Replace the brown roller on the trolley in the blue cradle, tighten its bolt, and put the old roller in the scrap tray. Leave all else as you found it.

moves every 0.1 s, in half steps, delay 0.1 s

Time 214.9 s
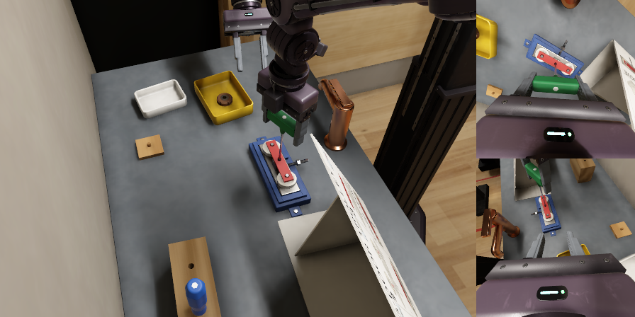C551 R507651437507566425400500491044e539606554 L521655393500600500566500425075e556544343

L504494501500492500500
L504490501500494500500
L504490501
L502492500
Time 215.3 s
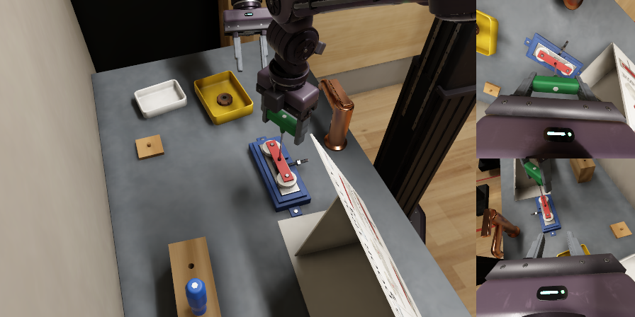C551 R507651437507566425400500491044e539606554 L521654394500600500569500428075e556544343

L500494500
hold
hold
hold
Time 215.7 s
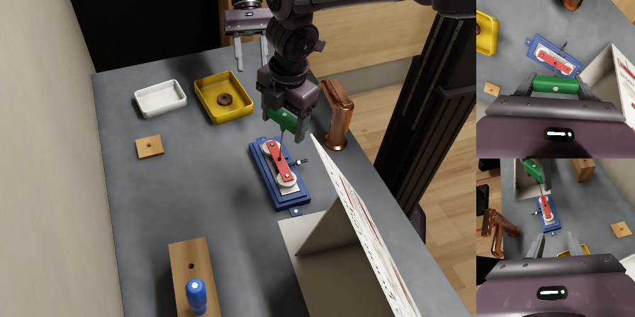C551 R507651437507566425400500491044e539606554 L521654393500600500569500428075e557543343

L504494501
L504486501500498500500
L500476498500494500500
L499468494500488500500
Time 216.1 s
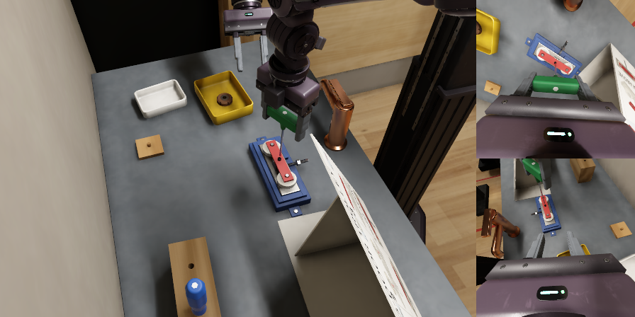C551 R507651437507566425400500491044e539606554 L521652393500600500570500429075e557543342

L494468487500476500500
L489472480500462500500
L482480473500448500500
L479486466500438500500e511500492
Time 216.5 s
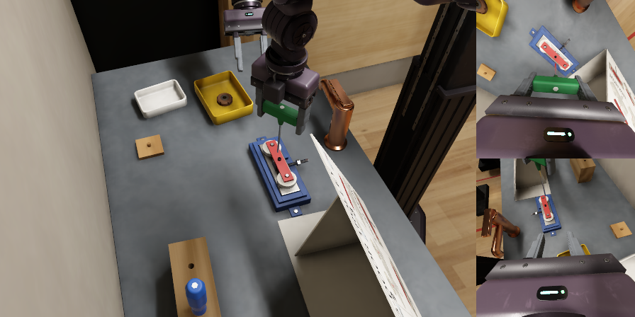C551 R507651437507566425400500491044e539606554 L519645390500600500584500446075e560541340

L479492464500436500500e509502493
L479492464500436502500
L479492466500434502500
L479492466500434500500
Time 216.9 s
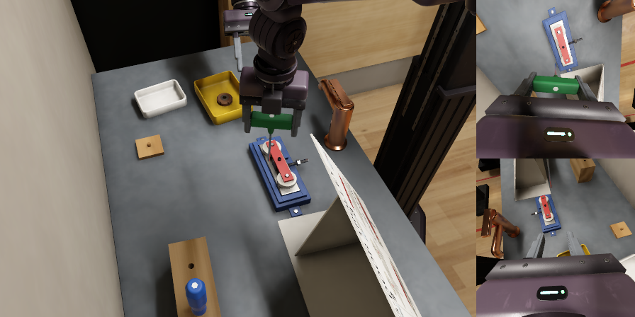C551 R507651437507566425400500491044e539606554 L513644382500600500600500493075e563542338

L479492466500436500500
L479492466498436500500
L479494466500434500500
L479494466500434502500
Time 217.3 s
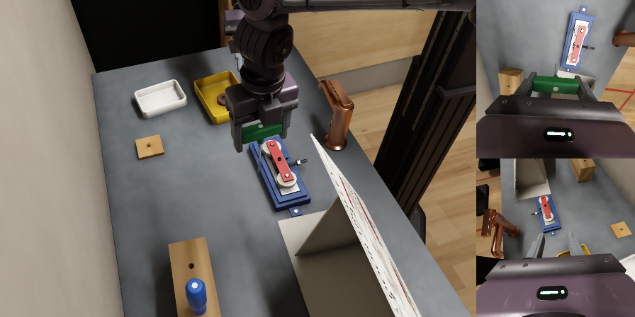C551 R507651437507566425400500491044e539606554 L507642374500600500588500547075e565545336

L479494466500436502500e496504501
L479494466500436500500e491502505
L479494466500436500500
L479496468500434500500
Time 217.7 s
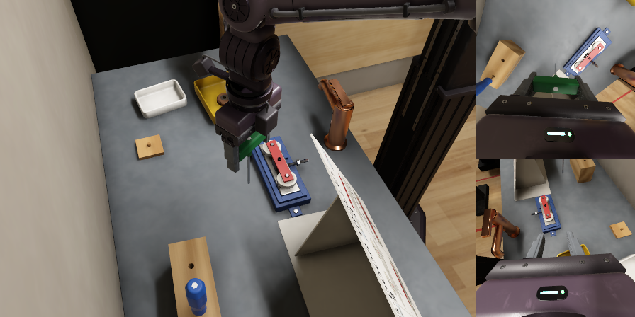C551 R507651437507566425400500491044e539606554 L502642366500600500555500584075e565546336

L479496466500434502500
L479498466498436502500
L479498466500436500500
L479498466500434500500
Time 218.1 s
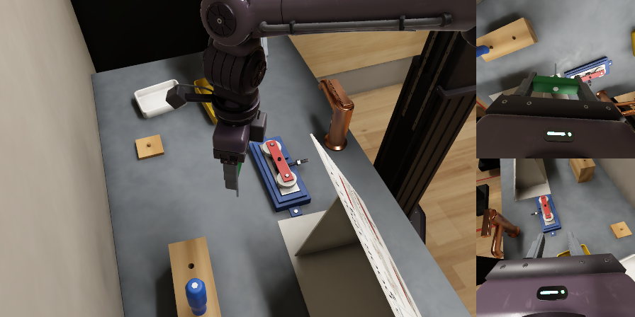C551 R507651437507566425400500491044e539606554 L497641359500600500508500600075e564548336

L479498466500434500500
L479498468500436500500
L481500469500436502500e482504511
L479500466498436502500e480506513
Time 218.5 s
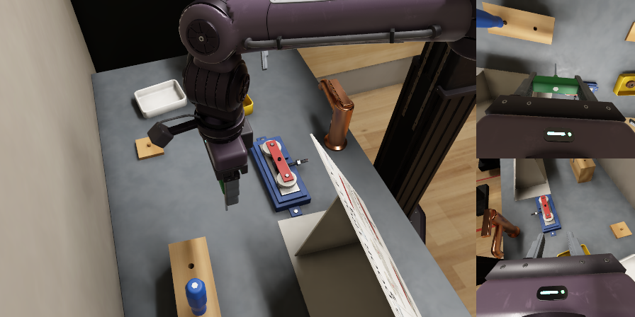C551 R507651437507566425400500491044e539606554 L492642351500600500459500591075e561550337

L479500466500436500500e475506516
L481502469500434500500e475500518
L479500468500434502500e475502518
L479500466500434502500
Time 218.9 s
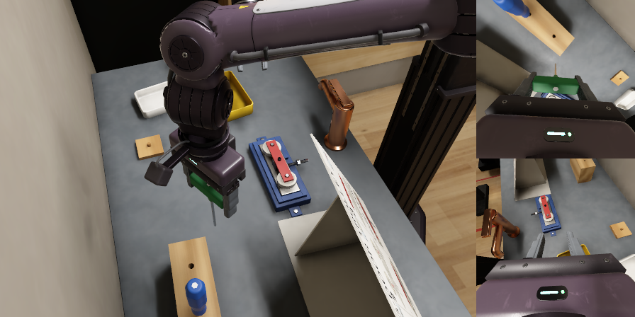C551 R507651437507566425400500491044e539606554 L486642344500600500420500560075e558551340

L479502466500436500500
L479502466500436500500
L481504469500436500500
L481504469500436500500e465512531
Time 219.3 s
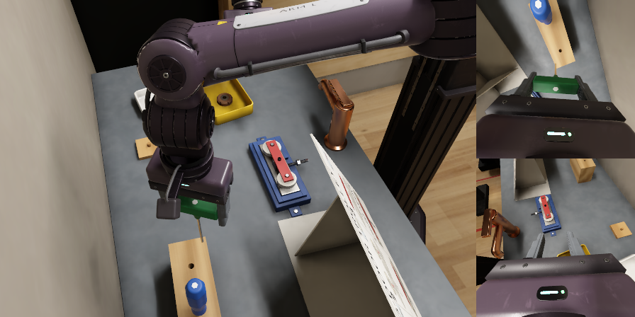C551 R507651437507566425400500491044e539606554 L482643337500600500402500521075e554554342

L484506473498444500500e465510533
L487506480498456502500
L494508489500472500500
L499506494500486500500
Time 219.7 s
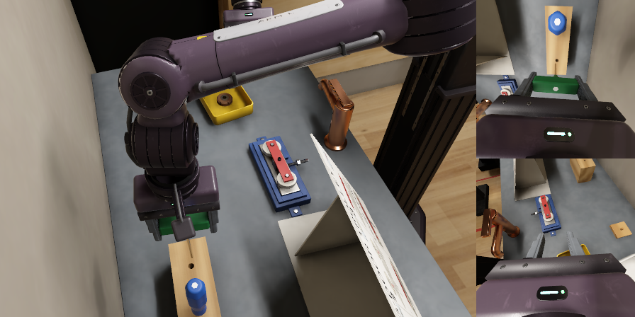C551 R507651437507566425400500491044e539606554 L477645331500600500402500481075e548557348

L502504498
hold
hold
hold
hold
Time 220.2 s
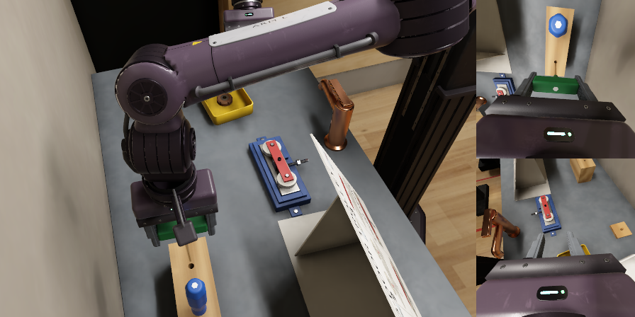C551 R507651437507566425400500491044e539606554 L477646330500600500402500479075e547558349

hold
L508496503
L507496505
L506498503500498500500
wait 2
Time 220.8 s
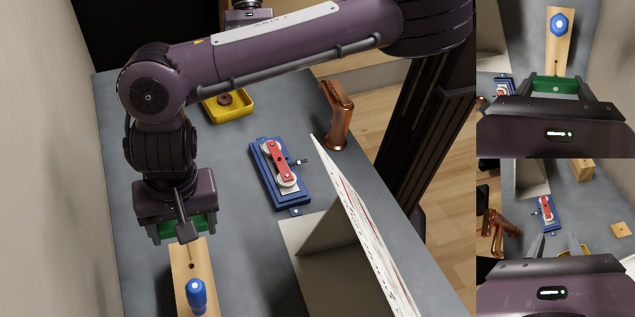C551 R507651437507566425400500491044e539606554 L477646330500600500402500478075e548558348

hold
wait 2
L504502503
L504506503
L502514502
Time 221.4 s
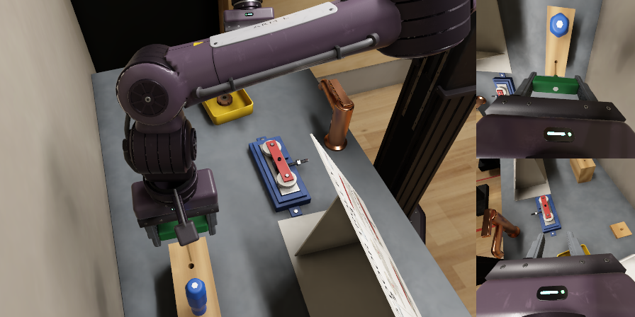C551 R507651437507566425400500491044e539606554 L477647331500600500402500478075e547558349

L502518502
L503520505500502500500
L504520503
L504526503
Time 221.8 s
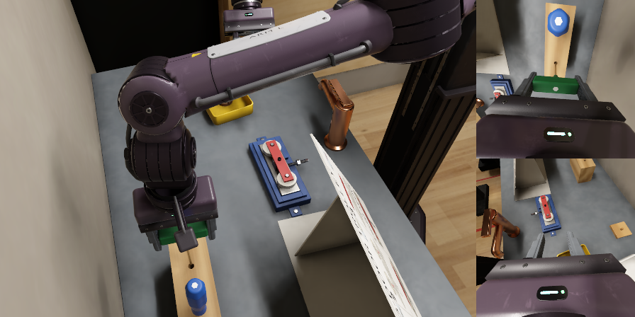C551 R507651437507566425400500491044e539606554 L477652331500600500402500479075e546561350

L506534503
L506544503
L504550503
L504546503
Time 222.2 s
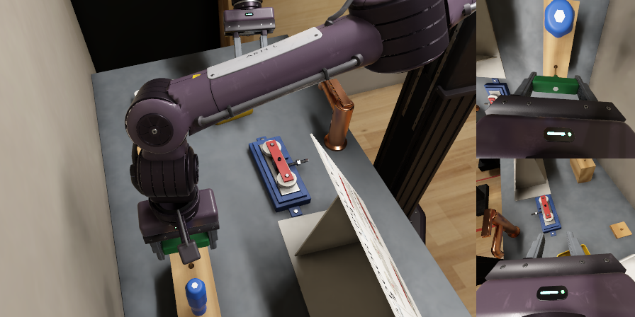C551 R507651437507566425400500491044e539606554 L477660331500600500402500479075e545565351

L504536503500500502500
L506522503
L506510501
L506502503
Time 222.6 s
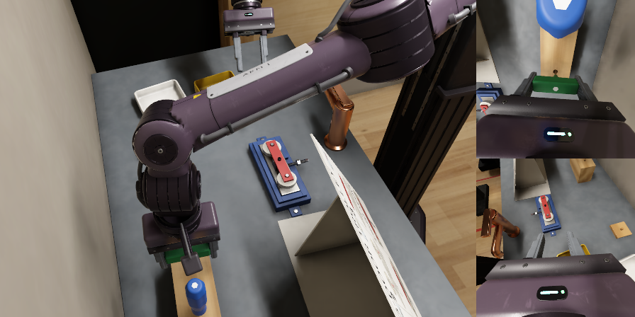C551 R507651437507566425400500491044e539606554 L477668330500600500402500479075e543571354

hold
hold
hold
L506498501500500500525
hold
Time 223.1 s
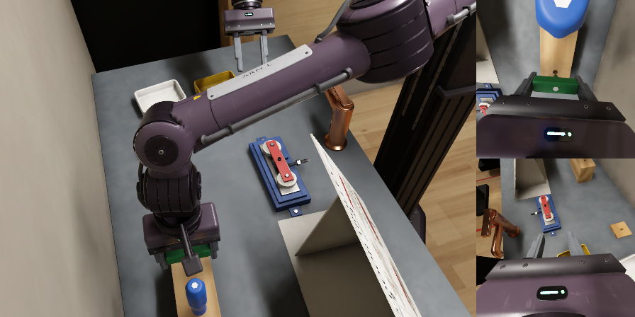C551 R507651437507566425400500491044e539606554 L477668331500600500402500479075e544571354

hold
hold
hold
hold
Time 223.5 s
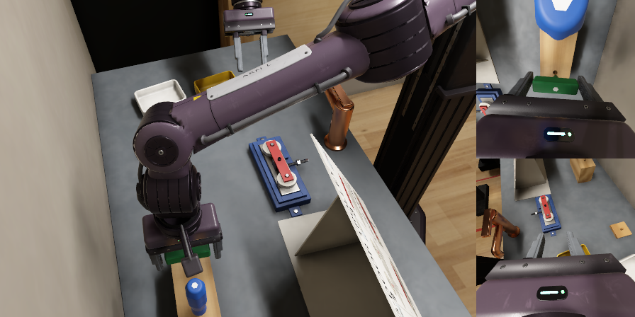C551 R507651437507566425400500491044e539606554 L477668330500600500402500479100e543571355

hold
hold
L506492503
L506482503
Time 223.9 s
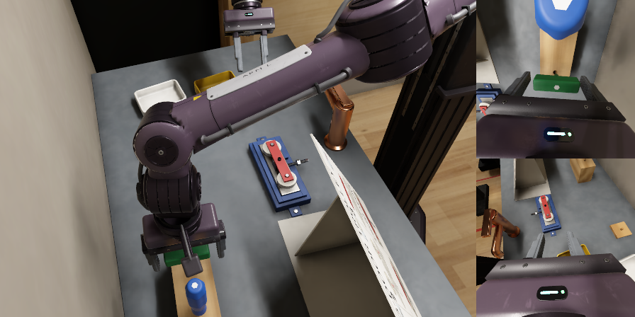C551 R507651437507566425400500491044e539606554 L477668330500600500402500479100e543571355

L506468503
L508452503
L513438506
L521432509
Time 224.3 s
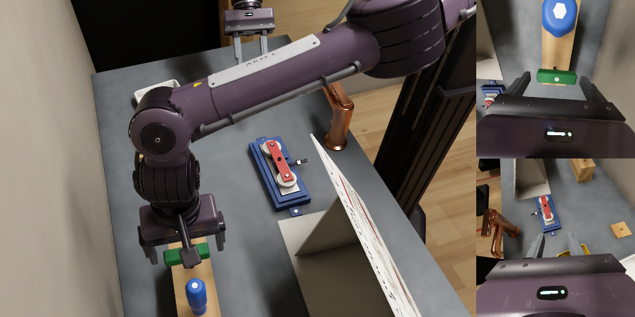C551 R507651437507566425400500491044e539606554 L477660331500600500402500479100e545567352

L532430517
L545432525e547452457
L552436528e548448463
L554444529e545456471
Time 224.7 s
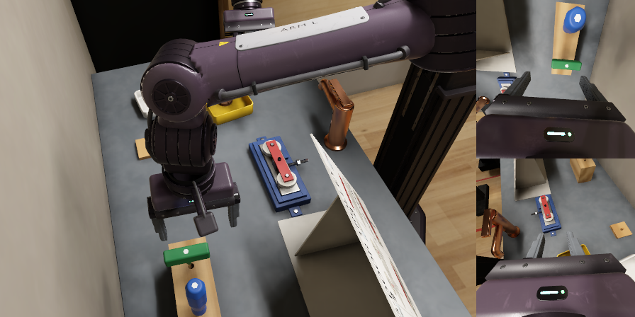C551 R507651437507566425400500491044e539606554 L484645334499600500402499479100e555557342

L545454525e535462481
L531470519e517476493
L517484511e506488499
L507494505
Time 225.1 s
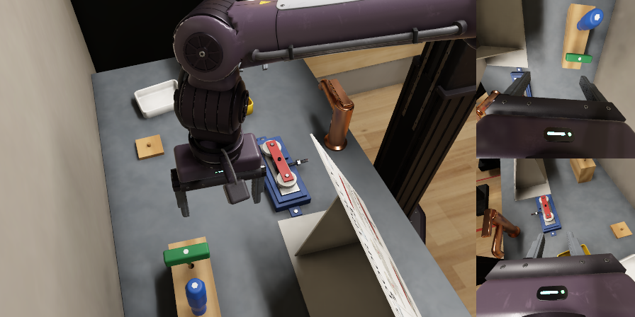C551 R508651437507566425400500491044e539606554 L492637339499600500402499479100e564548336

hold
hold
hold
hold
